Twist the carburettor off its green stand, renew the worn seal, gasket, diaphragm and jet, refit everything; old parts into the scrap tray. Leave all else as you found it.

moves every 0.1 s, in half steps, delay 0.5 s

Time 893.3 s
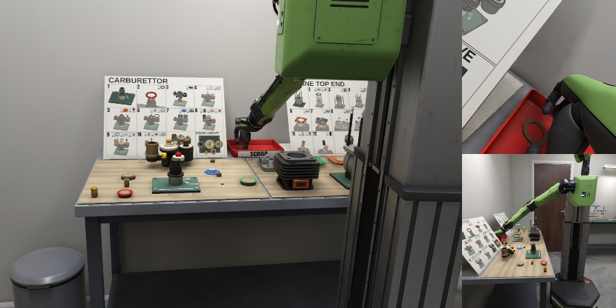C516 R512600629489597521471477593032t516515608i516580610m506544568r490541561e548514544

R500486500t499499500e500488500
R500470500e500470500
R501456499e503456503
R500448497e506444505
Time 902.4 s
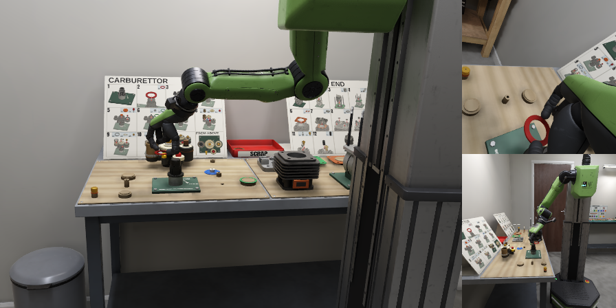C516 R460578523500600501427499568021t516521607i517571608m506545563r490543556e551521521

hold
hold
R500502500499502501500
R500506500
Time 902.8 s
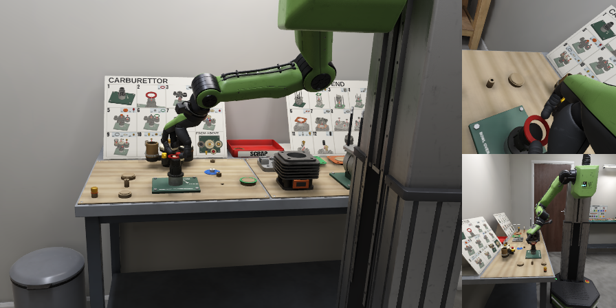C516 R465582527501600500430501572021t517521607i517571608m506545562r490543555e554519523

R503506500500496500500
R501504501503486500500
R500504500506476503500
R500502497506472503500
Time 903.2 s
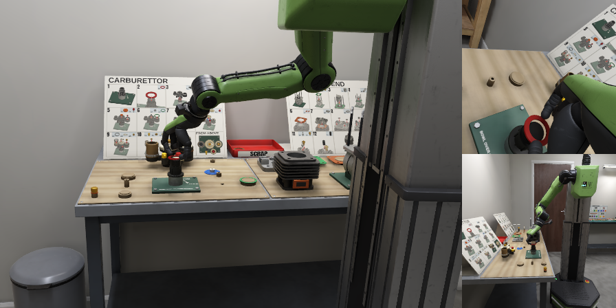C516 R465582527500600499431501572021t517521607i517571608m506545562r490543555e554519523

R500500497504478504500
R497502497t500509498i502489496r500500501
R499502499499508499500t500510497i502488495
R499502501496524496500t501512496i503486494
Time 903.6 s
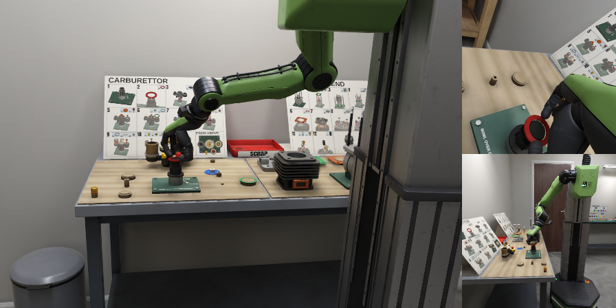C516 R465583527499600501424499565021t517521607i517571608m506545562r490543555e556517524

R499502501493530496500t502514495i503485493
R501502501494526497500t502516495i502484493
R500504500499506499500i502483492
R500506500503486500500t503516494
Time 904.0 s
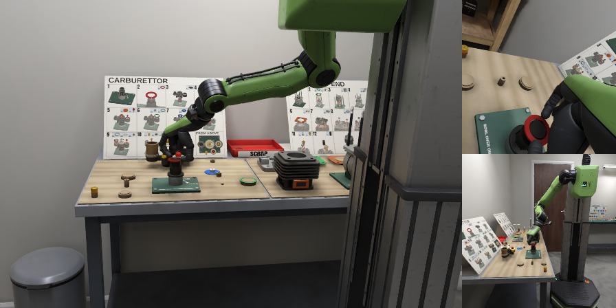C516 R465584527498600502420497559021t516522607i517571608m506545562r490543556e556517525

R500508500506476503500
R500514500506472503500
R499518499506476503500
R499520499501484501500
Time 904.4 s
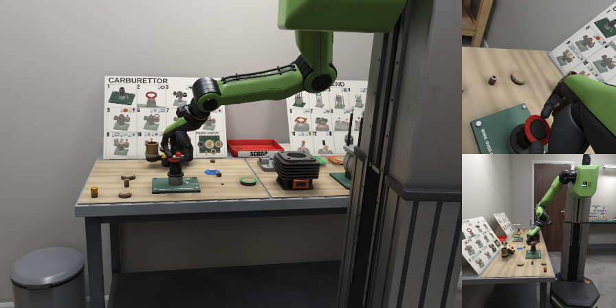C516 R465584527500600499429501570021t516522607i517571608m506545562r490543556e554519522

R499518499499500499500
R500518500496514496500
R500518500494524495500
R500516500491530495500
